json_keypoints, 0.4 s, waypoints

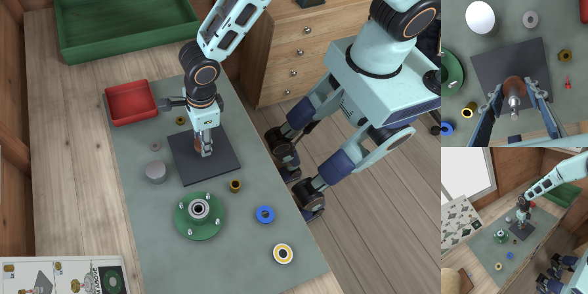R 527 11 74, 0 0 -100, 0 -100 0, 46. Base. Camera 651 424 748, -21 -48 -85, -93 35 3
{"arm": {"points": [527.0, 10.8, 193.6, 527.3, 43.7, 73.6, 527.5, -22.2, 73.6]}, "base": [0.0, 0.0, 0.000]}

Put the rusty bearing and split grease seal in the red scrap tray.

{"arm": {"points": [529.4, 5.3, 304.3, 529.8, 34.4, 184.3, 530.0, -23.7, 184.3]}, "base": [0.0, -0.1, 0.000]}
